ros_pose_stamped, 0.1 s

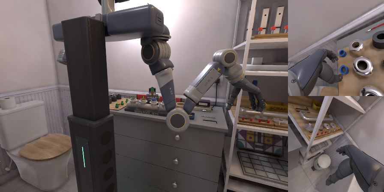R 209 -564 189, 0 1 -100, 50 -87 -1, 96, tips 15 -12 123, 21 106 124, 4 106 125, -13 107 122, -28 104 102. L 512 596 78, 0 0 -100, -90 -43 0, 51, tips 14 -14 124, 24 -80 126, 6 -80 125, -10 -40 66, -21 -39 60. Base. Camera -524 -485 388, 85 47 -24, 48 -88 -1
right_pose: {position: {x: 0.2088, y: -0.5643, z: 0.1887}, orientation: {x: -0.966, y: -0.259, z: 0.000, w: 0.003}}
right_gripper: {position: 0.0960}
right_thumb: {thumb_x: 0.0150, thumb_y: -0.0120, thumb_z: 0.1231}
right_index: {index_x: 0.0211, index_y: 0.1056, index_z: 0.1242}
right_middle: {middle_x: 0.0040, middle_y: 0.1063, middle_z: 0.1253}
right_ring: {ring_x: -0.0125, ring_y: 0.1067, ring_z: 0.1216}
right_little: {little_x: -0.0281, little_y: 0.1044, little_z: 0.1022}
left_pose: {position: {x: 0.5123, y: 0.5960, z: 0.0785}, orientation: {x: -0.847, y: 0.532, z: 0.000, w: 0.002}}
left_gripper: {position: 0.0511}
left_thumb: {thumb_x: 0.0145, thumb_y: -0.0139, thumb_z: 0.1245}
left_index: {index_x: 0.0237, index_y: -0.0799, index_z: 0.1257}
left_middle: {middle_x: 0.0064, middle_y: -0.0800, middle_z: 0.1249}
left_ring: {ring_x: -0.0098, ring_y: -0.0402, ring_z: 0.0663}
left_little: {little_x: -0.0215, little_y: -0.0387, little_z: 0.0599}
base: {forward: 0.0000, left: 0.0000, turn_left: 0.000}

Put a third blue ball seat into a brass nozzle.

right_pose: {position: {x: 0.2090, y: -0.5642, z: 0.1886}, orientation: {x: -0.966, y: -0.259, z: 0.000, w: 0.004}}
left_pose: {position: {x: 0.5123, y: 0.5954, z: 0.0766}, orientation: {x: -0.847, y: 0.531, z: 0.000, w: 0.001}}
left_gripper: {position: 0.0454}
left_thumb: {thumb_x: 0.0154, thumb_y: -0.0179, thumb_z: 0.1245}
left_index: {index_x: 0.0237, index_y: -0.0749, index_z: 0.1257}
left_middle: {middle_x: 0.0064, middle_y: -0.0760, middle_z: 0.1259}
left_ring: {ring_x: -0.0099, ring_y: -0.0397, ring_z: 0.0657}
left_little: {little_x: -0.0213, little_y: -0.0386, little_z: 0.0600}
base: {forward: -0.0002, left: 0.0002, turn_left: 0.000}
